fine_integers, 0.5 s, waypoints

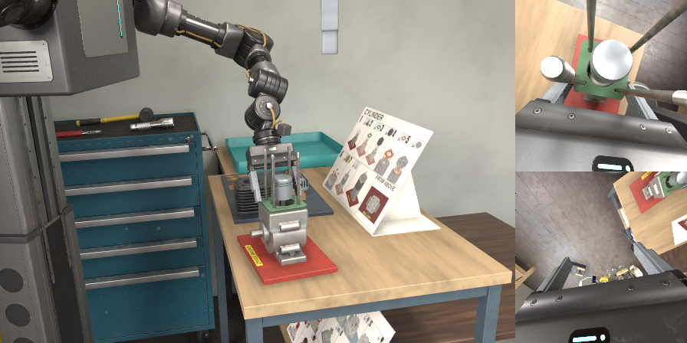R 585 -293 498, 0 0 -100, 0 100 0, 110. L 480 64 145, 21 -49 -85, -92 -39 0, 89. Base. Camera 567 -980 518, -12 95 -29, 99 12 -4
58483,-29337,49767,-5,-31416,-4,11000,47962,6381,14547,22992,-15217,6614,8945,0,0,0

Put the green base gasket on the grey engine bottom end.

58509,-29358,49738,-6,-31419,-7,11000,47970,6381,14335,23050,-15262,6656,11000,16,0,-1
